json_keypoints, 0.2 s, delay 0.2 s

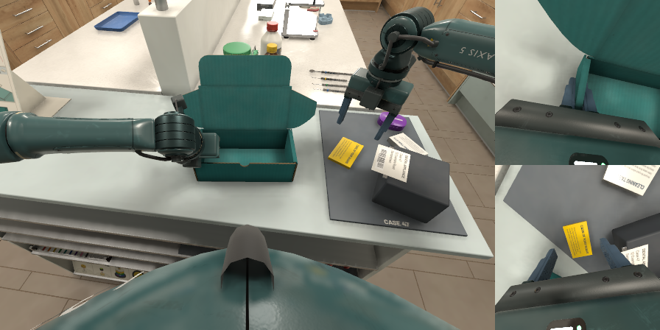R 531 -269 989, 1 0 -100, -61 -79 -1, 82. L 505 116 925, 59 -1 -81, 0 -100 1, 9. Base. Head 0 50. Camera 106 0 1349, 64 0 -76, 0 -100 0
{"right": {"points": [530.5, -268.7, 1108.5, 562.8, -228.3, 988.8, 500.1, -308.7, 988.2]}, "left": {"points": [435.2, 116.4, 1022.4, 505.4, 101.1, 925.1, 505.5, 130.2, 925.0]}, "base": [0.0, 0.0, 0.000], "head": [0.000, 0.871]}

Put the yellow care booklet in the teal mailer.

{"right": {"points": [530.8, -268.8, 1078.7, 562.9, -228.3, 958.9, 500.2, -308.8, 958.4]}, "left": {"points": [434.8, 116.8, 1020.6, 505.6, 102.5, 923.8, 505.7, 129.4, 923.6]}, "base": [-0.1, 0.2, 0.000]}
